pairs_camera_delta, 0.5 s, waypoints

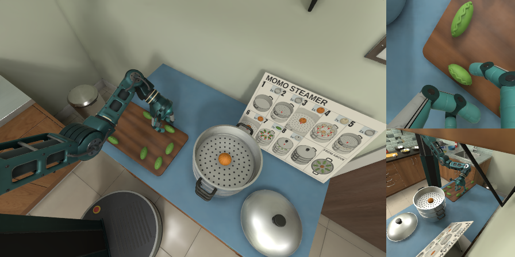R -101 -18 777, 22 58 79, -86 -26 43, 58, tips 0 30 107, 35 20 153, -36 21 152. Base. Camera 739, 1 -49 -87

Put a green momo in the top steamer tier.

position x=+0 y=+0 z=+0 rotation rx=+0.0 ry=-0.1 rz=+0.0 grip=-13 thumb thumb_x=+0 thumb_y=+0 thumb_z=-1 index index_x=-8 index_y=-5 index_z=+0 middle middle_x=+9 middle_y=-5 middle_z=+0 | base forward=+0 left=+0 turn_left=+0.0
